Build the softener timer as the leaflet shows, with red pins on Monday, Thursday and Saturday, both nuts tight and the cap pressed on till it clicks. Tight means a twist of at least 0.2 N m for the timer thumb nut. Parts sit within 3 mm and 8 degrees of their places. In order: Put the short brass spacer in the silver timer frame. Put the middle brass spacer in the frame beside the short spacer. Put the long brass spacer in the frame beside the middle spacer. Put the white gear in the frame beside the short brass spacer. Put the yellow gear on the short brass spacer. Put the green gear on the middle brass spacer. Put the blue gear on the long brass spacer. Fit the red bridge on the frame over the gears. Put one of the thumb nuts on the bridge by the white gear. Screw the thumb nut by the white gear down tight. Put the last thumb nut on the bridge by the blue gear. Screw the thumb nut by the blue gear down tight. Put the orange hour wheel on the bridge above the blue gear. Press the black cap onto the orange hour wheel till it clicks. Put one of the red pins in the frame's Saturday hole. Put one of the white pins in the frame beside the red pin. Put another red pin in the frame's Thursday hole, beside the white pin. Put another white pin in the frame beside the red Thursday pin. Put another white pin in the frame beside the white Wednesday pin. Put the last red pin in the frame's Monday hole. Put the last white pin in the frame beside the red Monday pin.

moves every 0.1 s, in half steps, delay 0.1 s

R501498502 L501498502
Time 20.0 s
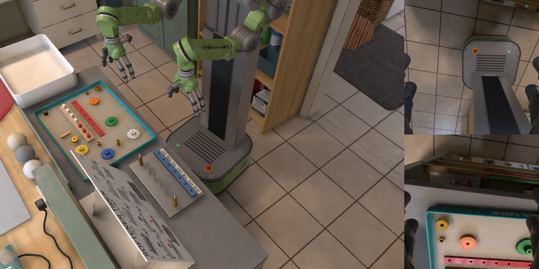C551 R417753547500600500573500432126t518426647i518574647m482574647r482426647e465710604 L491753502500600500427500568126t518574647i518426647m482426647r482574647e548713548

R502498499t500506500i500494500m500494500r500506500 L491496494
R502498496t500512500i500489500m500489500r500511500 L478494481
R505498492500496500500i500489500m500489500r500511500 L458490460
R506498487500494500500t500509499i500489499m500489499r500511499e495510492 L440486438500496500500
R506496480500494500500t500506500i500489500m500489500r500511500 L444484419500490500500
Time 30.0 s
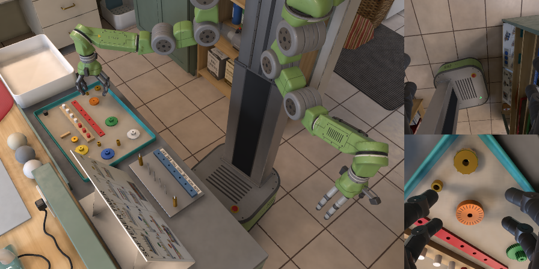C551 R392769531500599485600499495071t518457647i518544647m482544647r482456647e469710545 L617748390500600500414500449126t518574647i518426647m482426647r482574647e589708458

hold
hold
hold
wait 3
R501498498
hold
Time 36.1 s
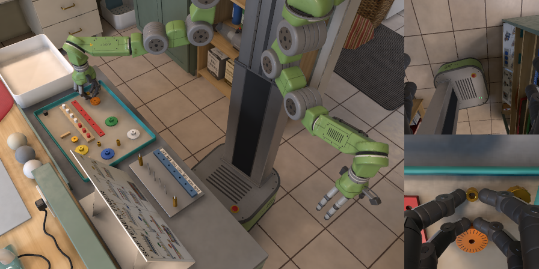C551 R385775532500600500574500567012t518487647i518515646m482508646r482492646e461707542 L617748389500600500414500449126t518574647i518426647m482426647r482574647e589708458

Rt500502499i500498499m500499499r500501499
Rt500506498i500492497m500494497r500506497
Rt500507498i500491497m500493497r500507497
Rm500493497r500507497
hold
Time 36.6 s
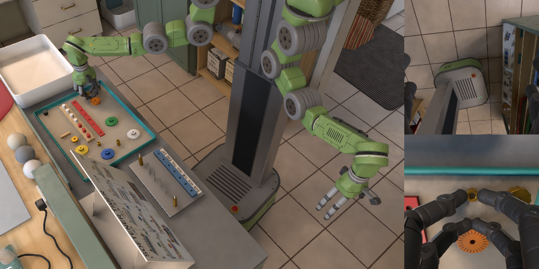C551 R385775532500600500574500567009t518489646i518514646m482506646r482494646e461707542 L617748389500600500414500449126t518574647i518426647m482426647r482574647e589708458

hold
hold
R502482504
R504462501
R508438491499498502500
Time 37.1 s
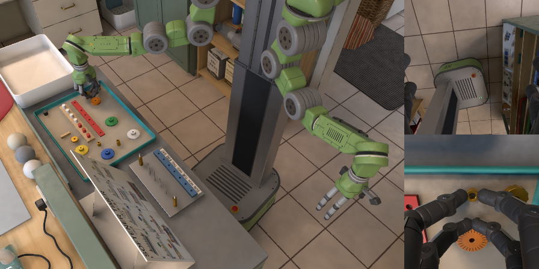C551 R385773532500600500574500567009t518489646i518514646m482506646r482494646e461707542 L617748390500600500414500449126t518574647i518426647m482426647r482574647e589708458

R519430477500494500500
R541428449500492500500
R564436420501488498500
R579450402500486497500
R585460394500484497500
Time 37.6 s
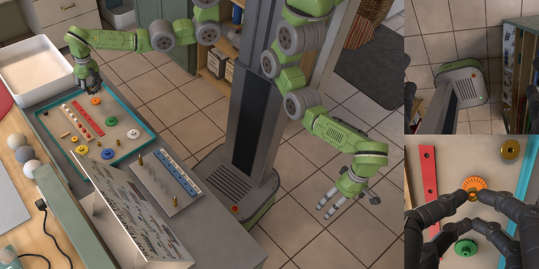C551 R394757520499600500569501572009t518489646i518514646m482506646r482494646e468702539 L617748390500600500414500449126t518574647i518426647m482426647r482574647e589708458

R586470392500482497500e545508472
R586474392498480499500e540512473
R586480390498478499500e534508474
R586482390500478497500
R588488391500478497500
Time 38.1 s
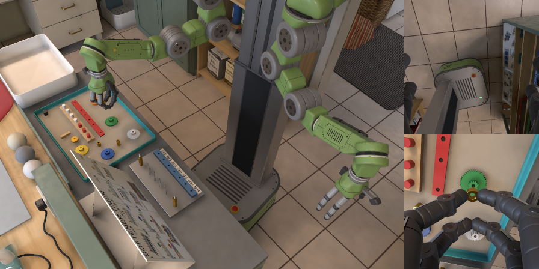C551 R416750492499600500556501583009t518489646i518514646m482506646r482494646e480704532 L617748389500600500414500449126t518574647i518426647m482426647r482574647e589708458

R588488391498478499500
R589490389498478499500
R589492389498476499500
R588494391498476499500
R588496391498478499500
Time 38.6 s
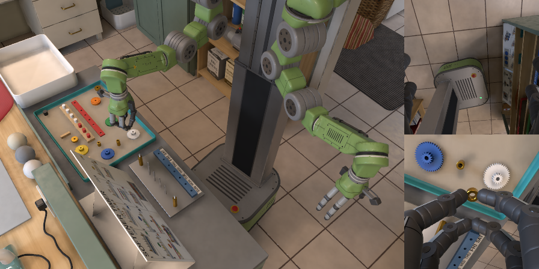C551 R436748466499600501540500591009t518489646i518514646m482506646r482494646e486703523 L617749389500600500414500449126t518574647i518426647m482426647r482574647e589708458

R586496390498480499500
R586498390498480499500
R588502391497482497500
R588506391496484499500
R580510400497486500500
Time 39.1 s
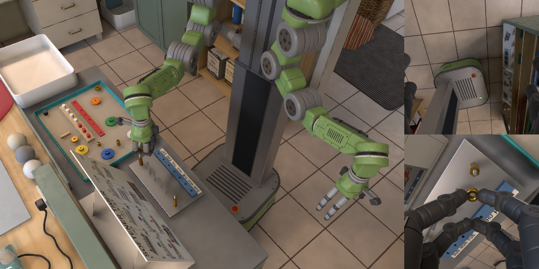C551 R460748435500600501522499598009t518489646i518514646m482506646r482494646e489701507 L617749389500600500414500449126t518574647i518426647m482426647r482574647e589708458

R570514413497488500500
R555522434497490500500
R539528454496494499500
R522530476
R506528492
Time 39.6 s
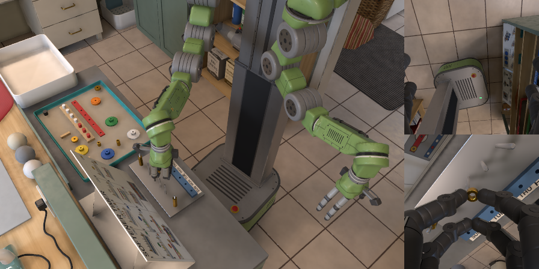C551 R475754417499600501514499599009t518489646i518514646m482506646r482494646e493700492 L617749389500600500414500449126t518574647i518426647m482426647r482574647e589708458

R499516502
R499506504
hold
hold
hold
R497500500
